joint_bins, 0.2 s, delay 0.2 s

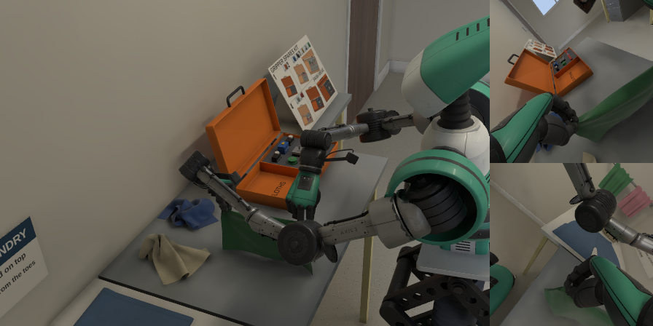R joints 66 24 -67 113 75 -73 -11, 350 96 953, 0 0 -100, -3 100 0, 0, tips 16 46 122, 22 54 125, 4 49 123, -10 43 56, -22 42 51. L joints 65 14 -27 60 68 -96 -64, 594 100 950, 0 0 -100, -2 100 0, 0, tips 17 -44 122, 23 -56 125, 6 -51 123, -10 -43 56, -22 -42 51. Torso joints 260. Base. Camera -38 1185 1838, 39 -76 -51, -90 -42 -6

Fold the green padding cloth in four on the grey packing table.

125 138 127 133 130 132 123 0 128 128 128 128 128 128 128 128 128 128 128 128 128 128 128 127 123 126 126 126 133 129 1 128 128 128 128 128 128 128 128 128 128 128 128 128 128 128 128 128 128 128
